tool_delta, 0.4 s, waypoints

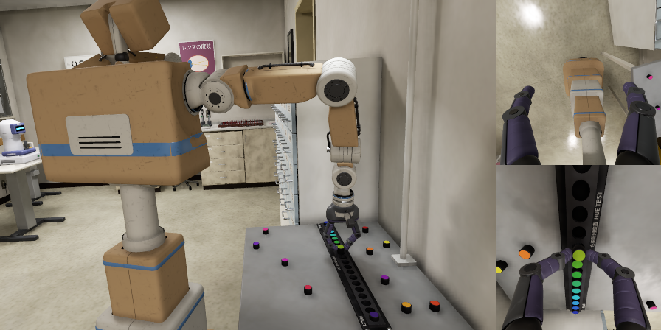R 252 483 935, 0 99 14, -100 0 3, 16, tips 0 -15 145, 0 17 146. L -279 193 1359, 0 100 0, 96 0 -29, 126, tips 0 75 146, 0 -74 147. Base. Camera 523, -1 22 97, 100 6 0

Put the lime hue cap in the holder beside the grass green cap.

R502499508500500500486t500509497i500485495 L500500500500500500500 B500500501
